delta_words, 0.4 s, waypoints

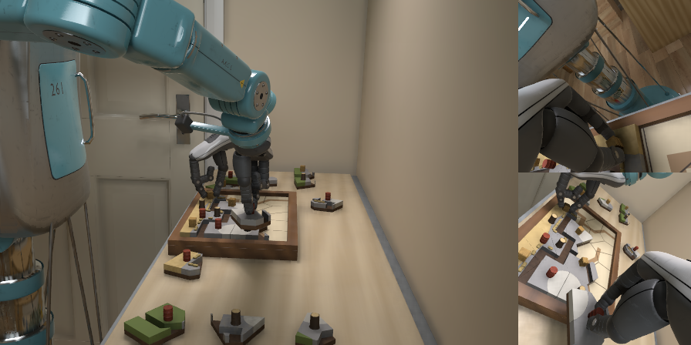R -8 263 836, 0 100 0, 31 0 95, 0, tips 15 36 125, 16 60 126, 7 44 70. L -101 313 1080, 4 100 -1, 93 -3 37, 4, tips 15 -32 125, 16 -58 126, 7 -44 69. Base. Camera 377, 0 24 97, 100 -2 0

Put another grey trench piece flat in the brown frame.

R right 1 up 1 away 80 tipaway 1 cw 24 close 1t501504498i501496499m500500500 L up 26 away 1 tipaway 0 open 7t500504500i499493500m500500502 B500500500
